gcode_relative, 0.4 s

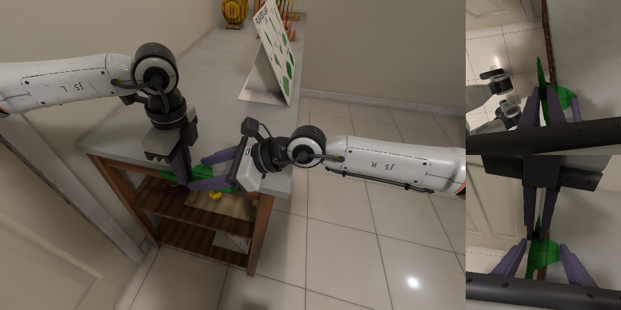R 448 144 17, 8 82 -56, 100 -9 1, 70. L 432 179 18, 0 0 -100, 100 -10 0, 15. Base. Head 10 46. Camera 149 13 407, 69 12 -72, 17 -99 0

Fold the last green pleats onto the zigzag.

T1 G91 G1 X0.4 Y-0.3 Z-3.4
T2 G91 G1 X9.1 Y-1.1 Z-5.6 A0.0 B0.0 C0.0 S0.0
